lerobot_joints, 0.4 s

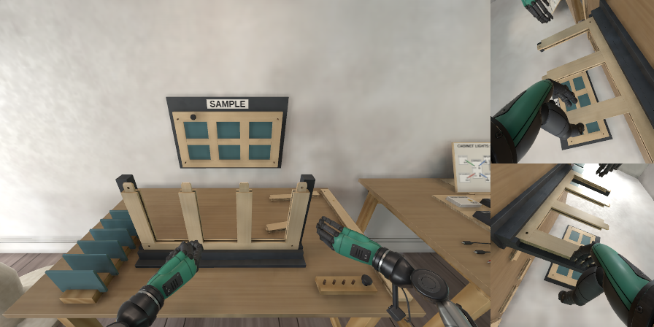R joints -15 26 15 118 81 -39 -126, 490 -290 991, 94 -12 -31, 16 98 8, 67, tips 15 6 124, 21 88 126, 4 87 126, -13 88 122, -28 90 109. L joints 26 72 -72 133 -56 -47 37, 431 179 980, 92 29 -26, -34 93 -16, 41, tips 15 -14 125, 23 -70 126, 6 -71 125, -10 -40 66, -21 -39 60. Torso joints 336. Base. Head 0 24. Camera 112 0 1424, 90 0 -44, 0 -100 0
{"right_j1.pos": -15.4, "right_j2.pos": 26.0, "right_j3.pos": 15.0, "right_j4.pos": 118.2, "right_j5.pos": 80.9, "right_j6.pos": -39.2, "right_j7.pos": -125.7, "right_grip.pos": 70, "right_thumb_x.pos": 15.2, "right_thumb_y.pos": 5.8, "right_thumb_z.pos": 124.2, "right_index_x.pos": 21.4, "right_index_y.pos": 87.7, "right_index_z.pos": 125.6, "right_middle_x.pos": 4.3, "right_middle_y.pos": 87.5, "right_middle_z.pos": 125.7, "right_ring_x.pos": -12.6, "right_ring_y.pos": 88.2, "right_ring_z.pos": 121.8, "right_little_x.pos": -27.7, "right_little_y.pos": 89.6, "right_little_z.pos": 109.1, "left_j1.pos": 26.1, "left_j2.pos": 72.3, "left_j3.pos": -72.4, "left_j4.pos": 133.1, "left_j5.pos": -56.0, "left_j6.pos": -47.2, "left_j7.pos": 36.6, "left_grip.pos": 43, "left_thumb_x.pos": 14.9, "left_thumb_y.pos": -14.3, "left_thumb_z.pos": 124.7, "left_index_x.pos": 23.3, "left_index_y.pos": -70.1, "left_index_z.pos": 125.7, "left_middle_x.pos": 6.0, "left_middle_y.pos": -70.7, "left_middle_z.pos": 125.5, "left_ring_x.pos": -9.5, "left_ring_y.pos": -39.7, "left_ring_z.pos": 65.9, "left_little_x.pos": -21.0, "left_little_y.pos": -38.9, "left_little_z.pos": 59.6, "t1.pos": 336.3, "forward.pos": 0.0, "left.pos": 0.0, "turn_left.pos": 0.0, "pan.pos": -0.1, "tilt.pos": 23.9}

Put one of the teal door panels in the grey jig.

{"right_j1.pos": -15.4, "right_j2.pos": 26.0, "right_j3.pos": 15.0, "right_j4.pos": 118.2, "right_j5.pos": 80.8, "right_j6.pos": -39.2, "right_j7.pos": -125.6, "right_grip.pos": 70, "right_thumb_x.pos": 15.2, "right_thumb_y.pos": 5.8, "right_thumb_z.pos": 124.2, "right_index_x.pos": 21.3, "right_index_y.pos": 88.4, "right_index_z.pos": 125.6, "right_middle_x.pos": 3.8, "right_middle_y.pos": 88.3, "right_middle_z.pos": 125.7, "right_ring_x.pos": -12.6, "right_ring_y.pos": 88.7, "right_ring_z.pos": 121.8, "right_little_x.pos": -27.6, "right_little_y.pos": 89.6, "right_little_z.pos": 109.3, "left_j1.pos": 23.1, "left_j2.pos": 92.3, "left_j3.pos": -69.0, "left_j4.pos": 135.9, "left_j5.pos": -57.3, "left_j6.pos": -43.6, "left_j7.pos": 64.1, "left_grip.pos": 24, "left_thumb_x.pos": 15.4, "left_thumb_y.pos": -25.0, "left_thumb_z.pos": 123.7, "left_index_x.pos": 23.3, "left_index_y.pos": -65.2, "left_index_z.pos": 124.7, "left_middle_x.pos": 6.0, "left_middle_y.pos": -66.0, "left_middle_z.pos": 124.4, "left_ring_x.pos": -9.5, "left_ring_y.pos": -40.7, "left_ring_z.pos": 65.4, "left_little_x.pos": -20.9, "left_little_y.pos": -38.9, "left_little_z.pos": 59.1, "t1.pos": 336.3, "forward.pos": -0.1, "left.pos": 0.0, "turn_left.pos": 0.0, "pan.pos": -0.2, "tilt.pos": 23.9}
